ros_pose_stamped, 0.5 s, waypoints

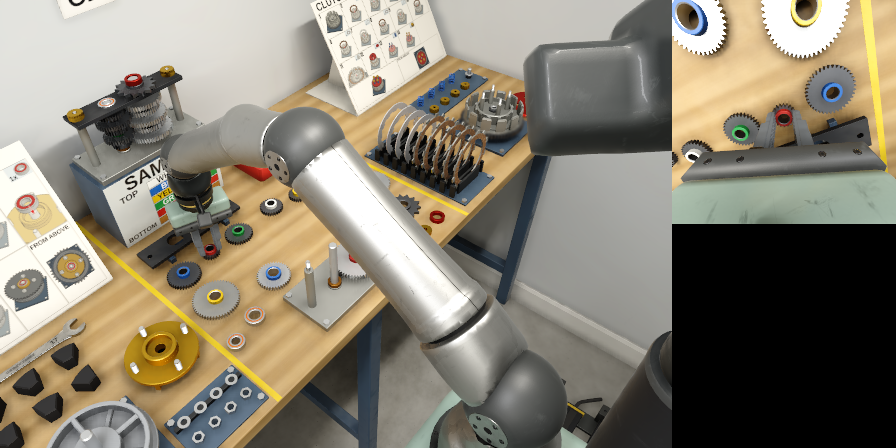R 683 -19 24, -1 0 -100, 33 94 0, 23. Base. Camera -32 361 816, 49 -52 -70, -75 -66 -3
pose: {position: {x: 0.6826, y: -0.0188, z: 0.0240}, orientation: {x: -0.170, y: -0.986, z: 0.000, w: 0.003}}
gripper: {position: 0.0234}
base: {forward: 0.0000, left: 0.0000, turn_left: 0.000}

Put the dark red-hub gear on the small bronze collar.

pose: {position: {x: 0.5320, y: -0.0756, z: 0.1255}, orientation: {x: -0.308, y: -0.951, z: 0.001, w: 0.000}}
gripper: {position: 0.0131}
